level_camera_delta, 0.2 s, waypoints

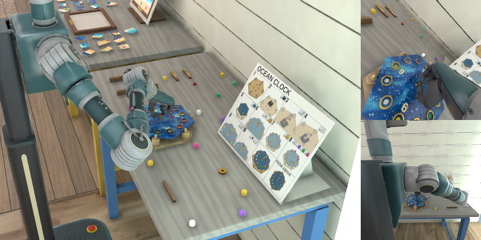R -69 995 1530, -1 100 0, 85 1 53, 3, tips 17 33 107, 19 58 108, 6 44 68, -10 41 60, -22 40 55. Base. Camera 1049, 0 55 83, 100 0 0

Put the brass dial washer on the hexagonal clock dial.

R501501500505500503497t500503498i500497499m500500500r500500500l500500500 B500500500
